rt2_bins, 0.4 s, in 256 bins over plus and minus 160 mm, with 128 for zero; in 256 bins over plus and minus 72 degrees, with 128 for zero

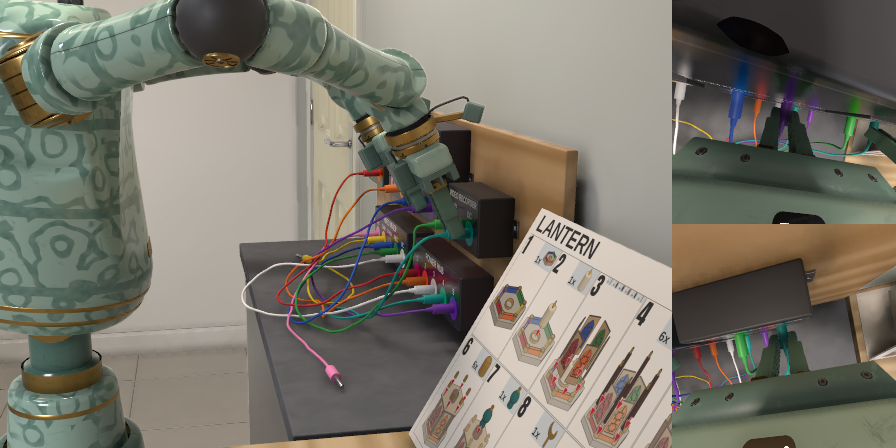R 566 -292 197, 42 0 -91, 1 -100 0, 13. L 566 -110 195, 42 -21 -88, 0 -97 24, 13. Base. Camera 228 -1345 442, 16 96 -21, 99 -17 0

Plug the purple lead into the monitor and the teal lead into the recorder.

0 128 128 129 128 129 128 190 128 128 128 129 128 128 191 128 128 128
